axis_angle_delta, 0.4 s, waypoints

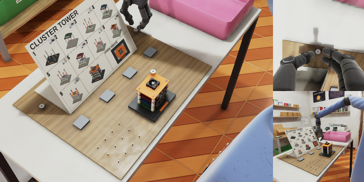R 906 -219 62, -5 -1 -100, -89 -45 5, 25, tips 0 -24 177, 15 22 178, -15 23 178. Camera -79 463 1088, 51 -35 -78, -57 -82 0

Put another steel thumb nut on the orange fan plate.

position: 0.2 0.2 -3.1; rotation: -0.31 -0.51 -0.80 0.2; thumb: 0.0 -0.1 0.0; index: 0.0 0.0 0.0; middle: 0.0 0.1 0.0
